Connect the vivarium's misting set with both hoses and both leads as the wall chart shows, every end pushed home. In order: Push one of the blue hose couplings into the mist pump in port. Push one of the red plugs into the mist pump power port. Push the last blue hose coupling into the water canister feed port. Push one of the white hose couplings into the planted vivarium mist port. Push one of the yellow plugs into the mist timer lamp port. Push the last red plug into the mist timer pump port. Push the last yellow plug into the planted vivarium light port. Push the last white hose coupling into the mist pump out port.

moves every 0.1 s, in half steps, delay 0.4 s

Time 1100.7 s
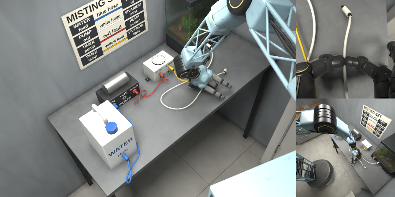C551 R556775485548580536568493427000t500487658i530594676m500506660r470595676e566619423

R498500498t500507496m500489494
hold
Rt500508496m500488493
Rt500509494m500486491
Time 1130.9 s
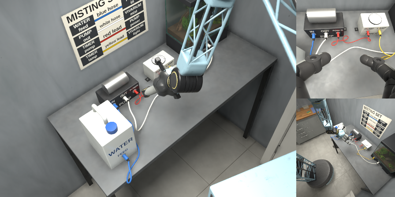C551 R495726441465572560585497553060t500457667i530625657m500541669r470624657e554565403

hold
hold
hold
hold
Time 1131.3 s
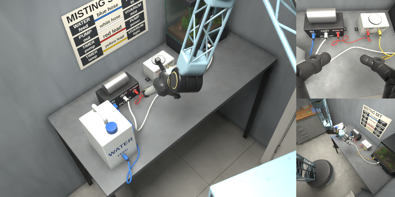C551 R495726442465572560585497553060t500457667i530625657m500541669r470624657e554565403

hold
hold
hold
hold
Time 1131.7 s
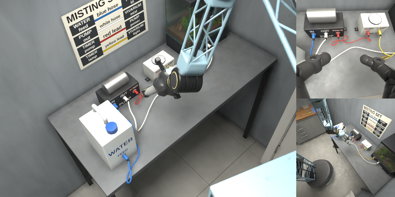C551 R495726442465572560585497553060t500457667i530625657m500541669r470624657e554565403

done
